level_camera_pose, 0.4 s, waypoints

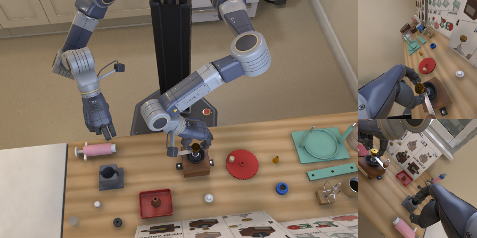R -242 934 534, 0 100 0, 32 0 -95, 33, tips 15 23 124, 24 70 125, 7 70 125, -10 40 66, -21 39 60. L 37 985 492, 1 100 0, -98 1 -18, 32, tips 14 -24 124, 24 -70 125, 7 -70 126, -10 -40 66, -22 -39 59. Base. Camera 1929, -2 85 52, 100 2 0
R440733384500600500532500405033t500500500i500500500m500500500r500500500l500500500 L509746373501600500402501482032t500500500i500500500m500500500r500500500l500500500 B500500500

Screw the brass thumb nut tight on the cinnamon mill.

Ri500501500l501500499 L509746373500600500410500457032t500499500i500501499
